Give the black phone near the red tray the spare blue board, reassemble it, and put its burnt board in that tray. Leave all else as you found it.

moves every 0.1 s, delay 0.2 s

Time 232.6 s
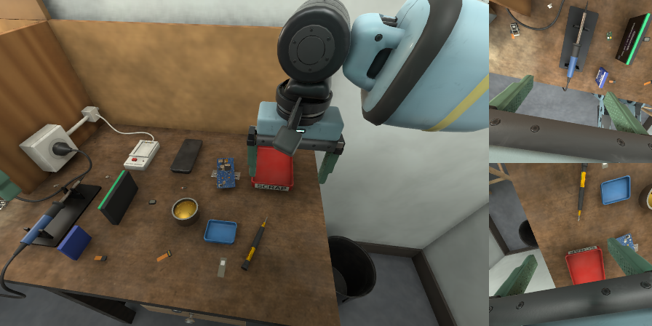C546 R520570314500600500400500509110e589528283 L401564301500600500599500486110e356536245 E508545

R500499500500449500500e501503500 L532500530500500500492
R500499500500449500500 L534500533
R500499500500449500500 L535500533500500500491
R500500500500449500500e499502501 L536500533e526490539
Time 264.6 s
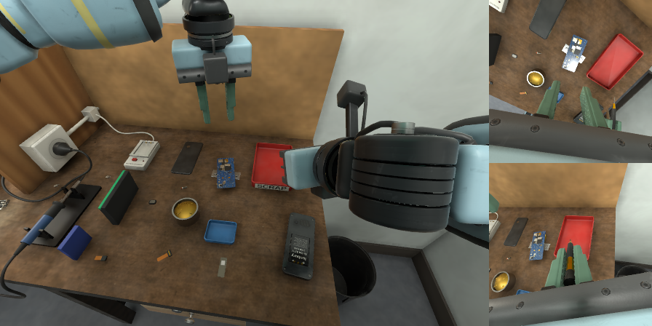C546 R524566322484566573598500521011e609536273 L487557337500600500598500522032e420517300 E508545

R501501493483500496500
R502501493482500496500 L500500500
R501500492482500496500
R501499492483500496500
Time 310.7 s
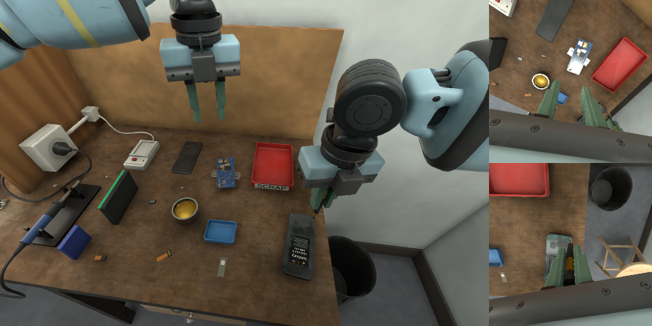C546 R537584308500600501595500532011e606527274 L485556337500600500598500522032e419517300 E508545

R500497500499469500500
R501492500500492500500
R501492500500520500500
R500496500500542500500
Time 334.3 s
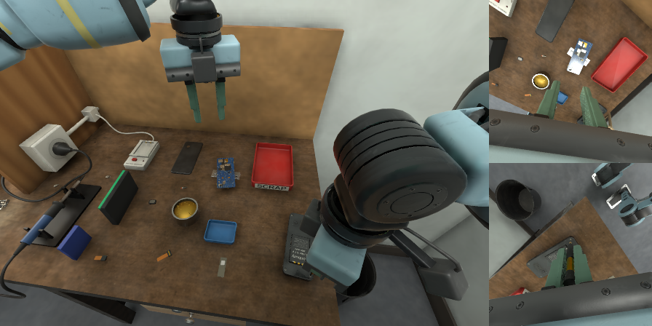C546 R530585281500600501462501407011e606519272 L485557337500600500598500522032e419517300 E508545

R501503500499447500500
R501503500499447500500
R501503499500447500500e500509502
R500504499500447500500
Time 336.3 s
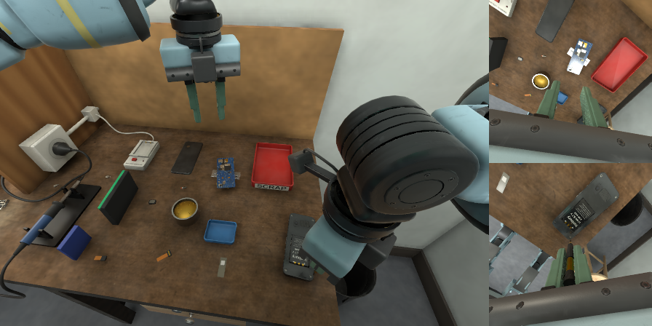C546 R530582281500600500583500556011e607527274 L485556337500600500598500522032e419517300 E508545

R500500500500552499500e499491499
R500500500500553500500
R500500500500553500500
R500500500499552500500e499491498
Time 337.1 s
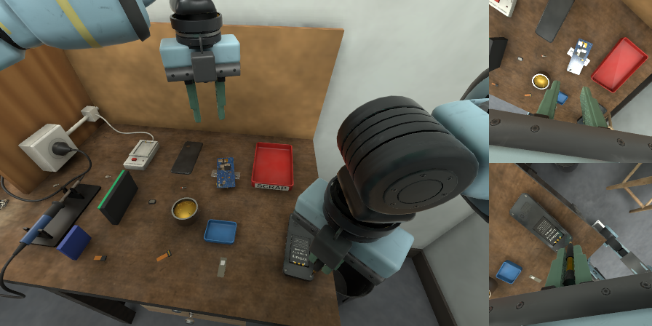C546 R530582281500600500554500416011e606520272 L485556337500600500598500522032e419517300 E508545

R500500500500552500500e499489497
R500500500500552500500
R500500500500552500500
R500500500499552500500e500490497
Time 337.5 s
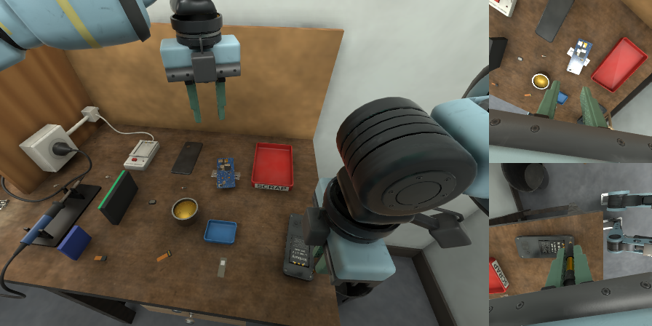C546 R530582281500600500477500403011e605516271 L485557337500600500598500522032e419517300 E508545

R500500500499553500500
R500500500500553500500
R500500500500552500500e498491497
R501500500500552500500
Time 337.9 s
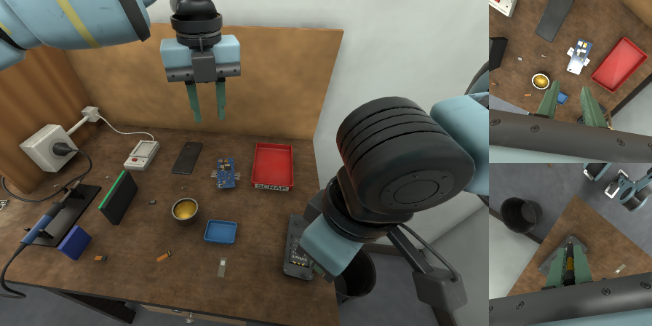C546 R530582281500600500414500449011e605512270 L485557337500600500598500522032e419517300 E508545

R500500500500552500500e496487496
R500500500499553500500
R500499501500553500500
R500500500500552500500e499497499
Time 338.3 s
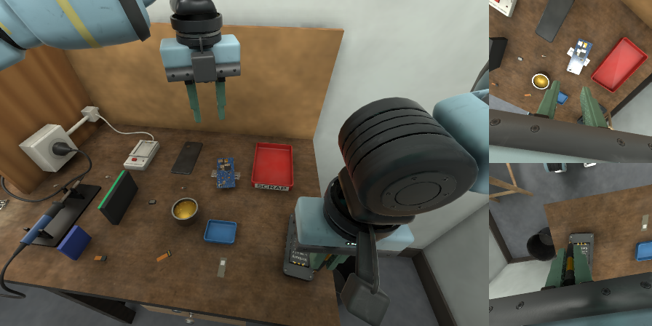C546 R530582281500600500404500526011e603507269 L485556337500600500598500522032e419517300 E508545

R500500500500552500500
R500500500499553500500
R500500500499549500500
R500500500500530500500
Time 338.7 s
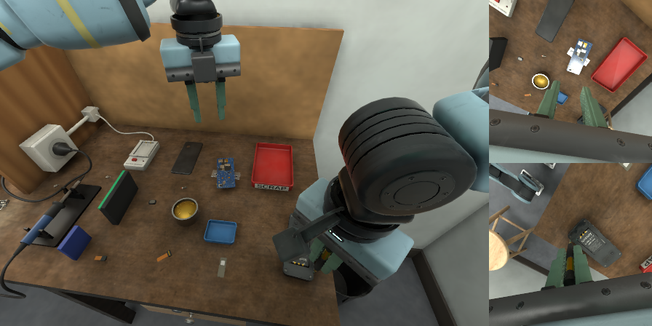C546 R530582281500600500452500588011e603505268 L485557337500600500598500522032e419517300 E508545

hold
hold
R500500500500500500500
hold
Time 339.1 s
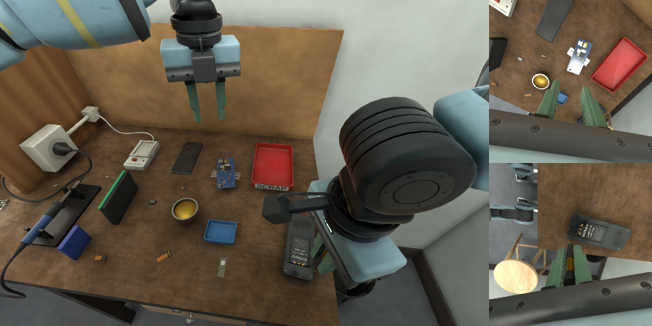C546 R530582281500600500477500597011e602504268 L485557337500600500598500522032e419517300 E508545

hold
R498501500
R497502500
R498506500
R500510500500497500500
R501507499500479500500
R501503499500460500500
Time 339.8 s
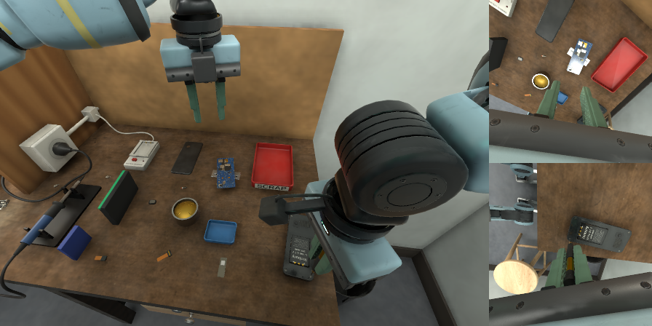C546 R530584281500600500476500597011e601505269 L485557337500600500598500522032e419517300 E508545

R501503499500452500500e503510503
R501503500500450500500
R501503500500450500500
R501503500500450500500e503510503
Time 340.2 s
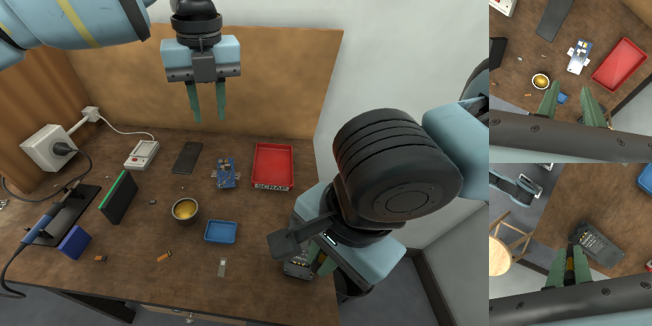C546 R530584281500600500427499568011e603509270 L485557337500600500598500522032e419517300 E508545

R501503500500449500500
R501503499500449500500
R501503499500450500500e503509502
R501503500500450500500
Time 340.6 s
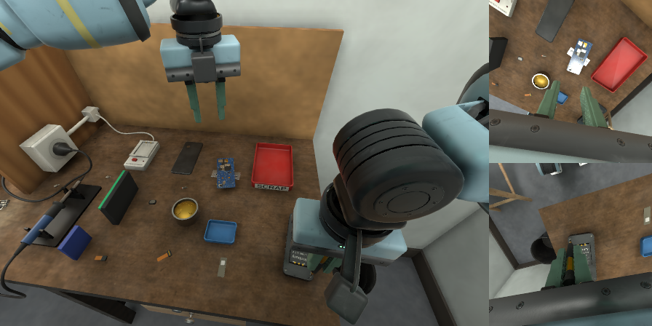C546 R530585281500600500400500498011e605514271 L485557337500600500598500522032e419518300 E508545

R501503500500449500500
R501503500500449500500e503509502
R501503500500450500500
R501503500500450500500e500508502
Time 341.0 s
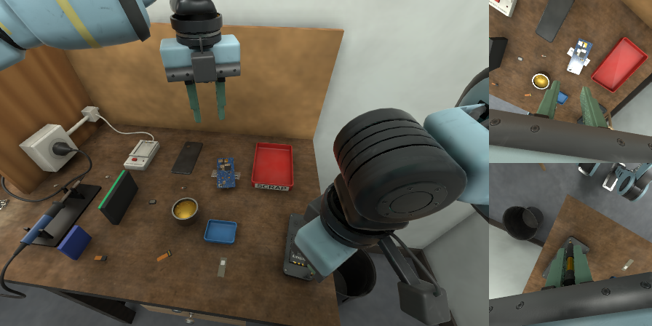C546 R530584281500600500429500430011e605517272 L485556337500600500598500522032e419517300 E508545

R501504500500450500500
R501502500500453500500
R501497500500471500500
R501492500500490500500e499494498
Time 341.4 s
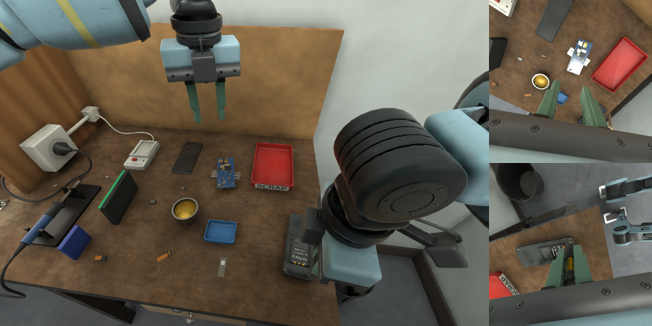C546 R530584281500600500496500400011e606520272 L485556337500600500598500522032e419517300 E508545

R500492500500498500500
hold
hold
hold
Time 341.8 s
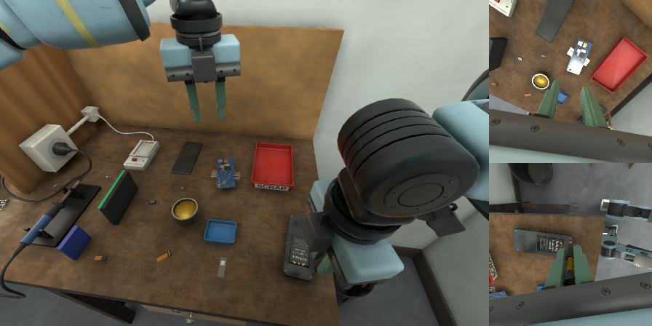C546 R530582281500600500513500401011e606519272 L485556337500600500598500522032e419517300 E508545

R489500503500508500500
R477500505500516500500
R472501506500519500500
R475501506500521500500
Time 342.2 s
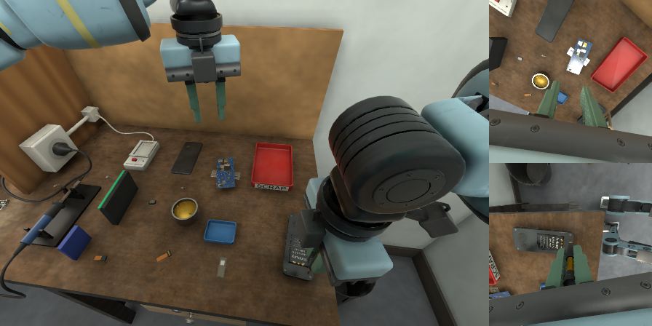C546 R525582282500600500501500400011e601518275 L485557337500600500598500522032e419517300 E508545

R485500504500532500500e484491505
R495500501500543500500e493488499
R500500500500548500500e497489497
R501500500500549500500
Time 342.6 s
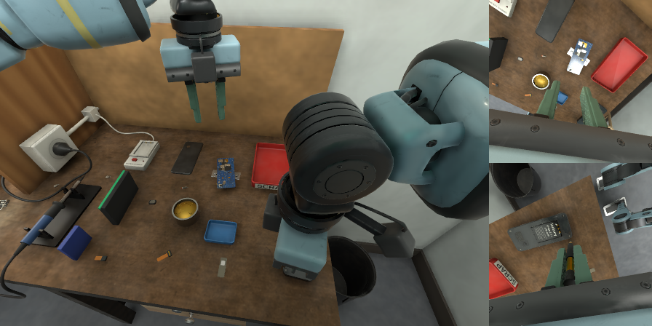C546 R518582283500600500455500411011e594515277 L485557337500600500598500522032e419517300 E508545

R500499500500549500500
R500500500499549500500e497490497
R500500500499549500500
R500500500500549500500
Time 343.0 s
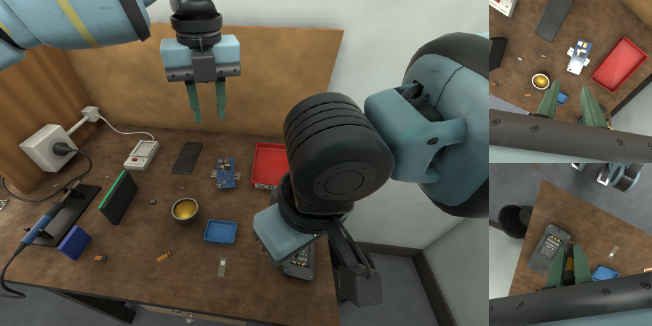C546 R518582283500600500406500466011e593511276 L485557337500600500598500522032e419517300 E508545

R500500500500549500500e496486495
R500500500500549500500e498497499
R500499500500549500500
R501500500500549500500
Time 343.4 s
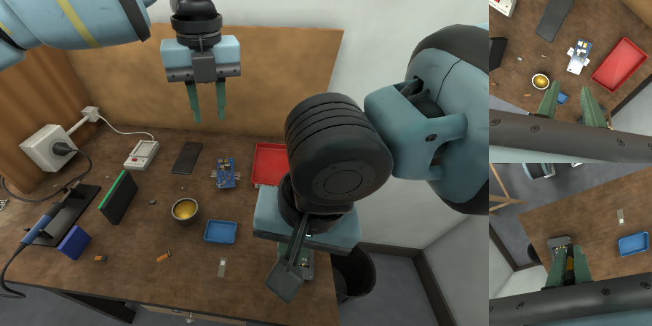C546 R518582284500600500408500539011e592507275 L485557337500600500598500522032e419517300 E508545

R500500500500549500500
R500500500500545500500
R500500500499528500500
R500500500499510500500
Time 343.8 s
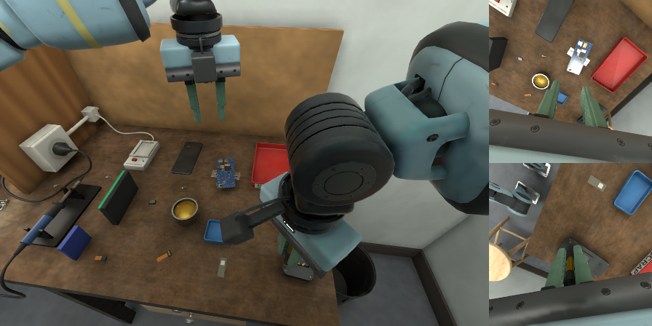C546 R519582284500600501457499590011e591504274 L485557337500600500598500522032e419517300 E508545

hold
hold
R502501500
R504502501e501498498
R503507501
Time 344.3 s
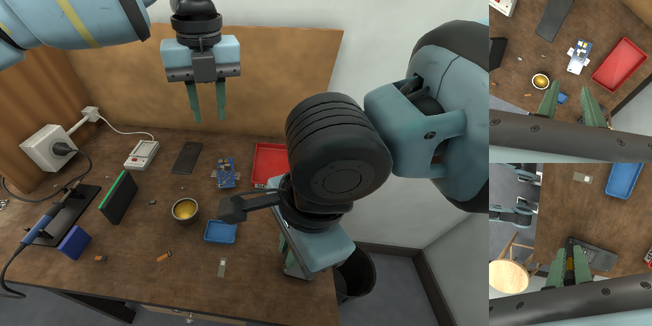C546 R519582284500600500465500594011e591504274 L485557337500600500598500522032e419517300 E508545

R501510500500496500500
R500507499500478500500
R501503500501458500500
R501504500500449500500e504512504
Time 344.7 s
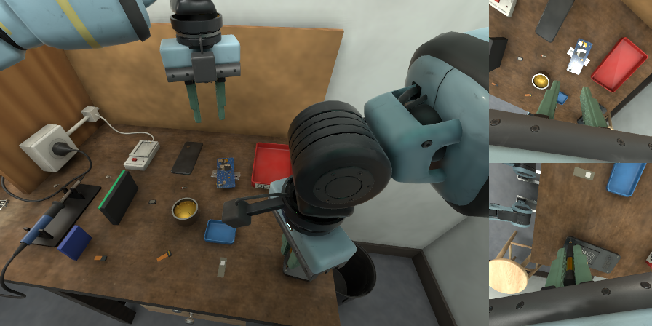C546 R520585284500600500459500591011e592506274 L485557337500600500598500522032e419517300 E508545

R501504500500447500500e503512504
R501503500500447500500e504513504
R501503499500447500500
R501504499500447499500e502512504
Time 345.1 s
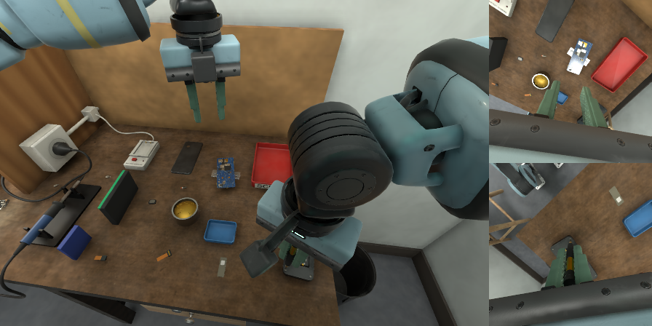C546 R520585284499600500407499538011e594511276 L485556337500600500598500522032e419517300 E508545

R501504499500447499500e502509503
R501503499500447499500e503510503
R501504499500447499500
R501504500500447499500e502513504
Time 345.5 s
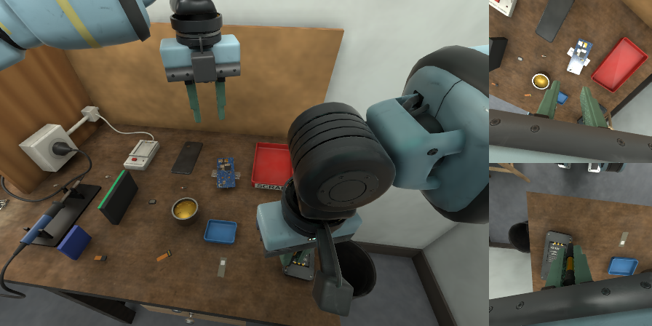C546 R520585284499600501408500460011e595515277 L485556337500600500598500522032e419517300 E508545

R502503500499447500500e502510502
R501504500500446500500
R501504500500447499500
R501503500500447499500e501507502
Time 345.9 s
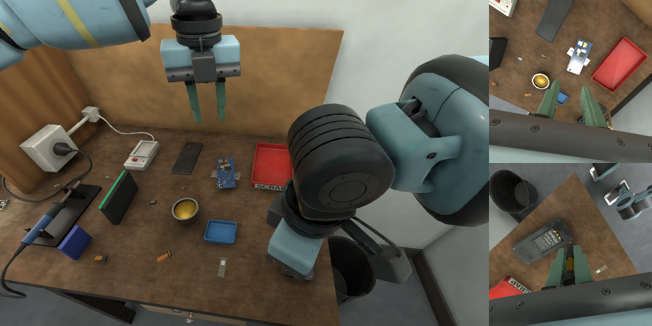C546 R520585284499600500465500406011e596519278 L485557337500600500598500522032e419518300 E508545

R501504500500447500500
R501504500500447500500
R501503500500447500500e502510502
R501503500500447500500
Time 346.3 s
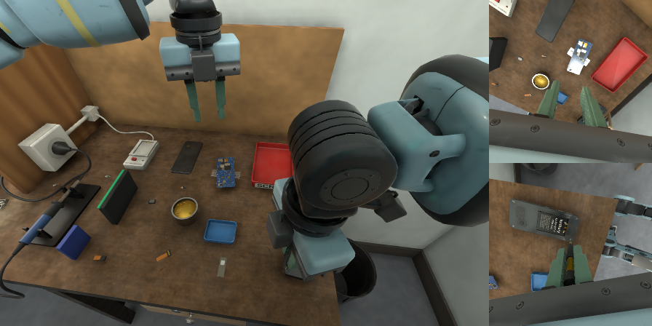C546 R520584284500600500543500410011e596522279 L485556337500600500598500522032e419517300 E508545

R500503500500446500500e500507502
R501503500500447500500
R501503500500447500500e501508501
R501503500500447500500
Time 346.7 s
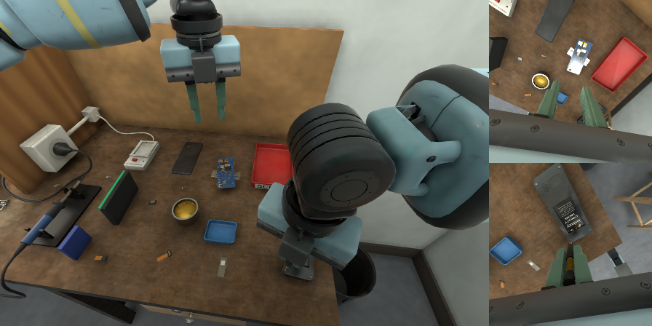C546 R520585284500600500595500469011e597526279 L485557337500600500598500522032e419518300 E508545

R501503500500447500500e500507501
R501503500500447500500
R500503500500447500500
R500503499500447499500e499506502
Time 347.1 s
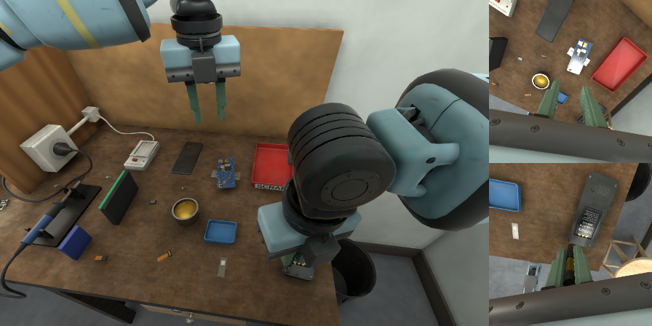C546 R520585284499600500589501546011e597529280 L485557337500600500598500522032e419518300 E508545

R501502499500450499500
R501497500500468500500
R501492500500492500500
R500492500500521500500e501489498
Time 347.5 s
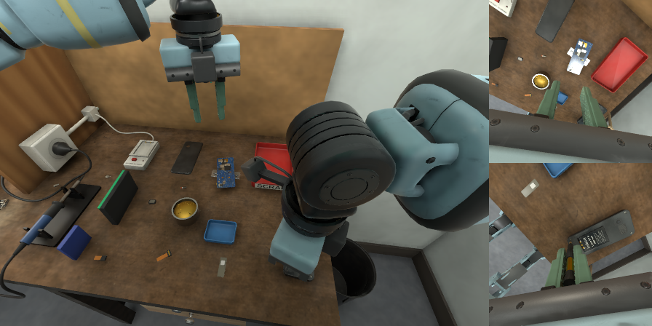C546 R520584284500600500535500594011e597530280 L485556337500600500598500522032e419517300 E508545

R500497500500543500500e501489498
R500500500499551500500
R500500500499552500500
R500499501500553499500e499490498
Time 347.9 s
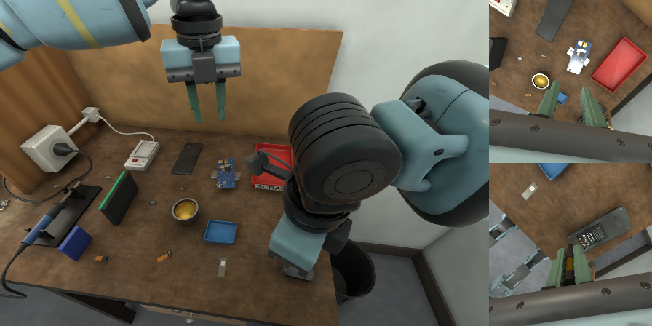C546 R520582284500600500568500573011e597527279 L485556337500600500598500522032e419518300 E508545

R500500500500553499500
R500500500500553500500
R500500500500553500500e500491498
R500500500499553500500
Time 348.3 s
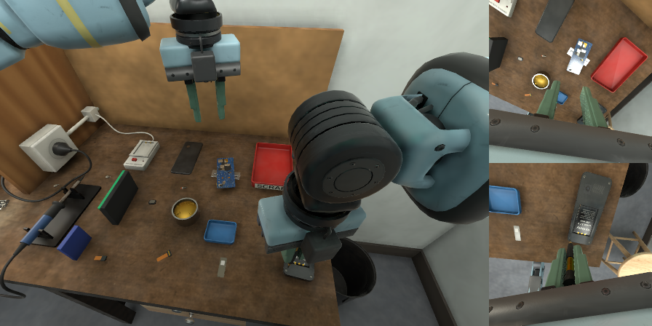C546 R520582284500600500600500501011e597524279 L485556337500600500598500522032e419517300 E508545

R500500500499553500500e498491498
R500500500500553499500
R500499500500553499500
R500500500500553500500e500489497
